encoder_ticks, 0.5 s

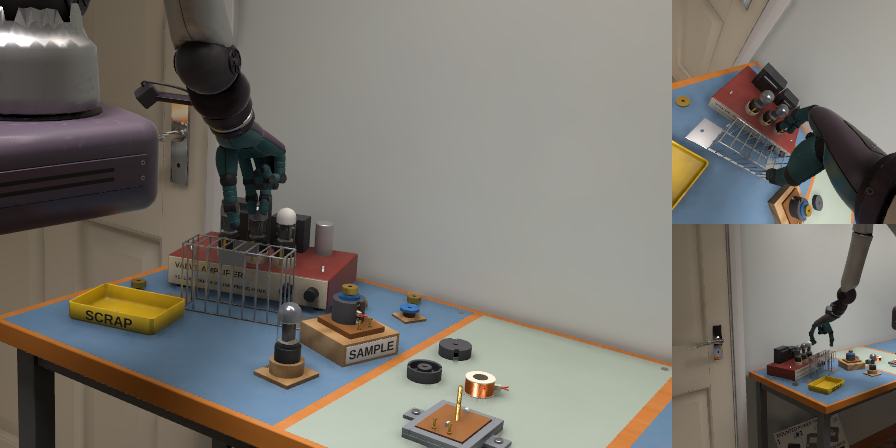R joints -30 46 -10 117 1 -19 -2, 504 160 146, 5 -13 -99, 92 39 -1, 68, tips 15 5 124, 24 88 126, 7 88 125, -10 40 66, -21 39 60. Torso joints 878. Camera -397 -735 473, 75 61 -26, 64 -76 7
1711,2574,1935,3375,2062,1830,2030,68,15,5,124,24,88,126,7,88,125,-10,40,66,-21,39,60,878

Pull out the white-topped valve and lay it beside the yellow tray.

1285,2744,1542,3291,2351,1958,1933,68,15,5,124,24,88,126,7,89,125,-10,40,66,-21,39,60,878
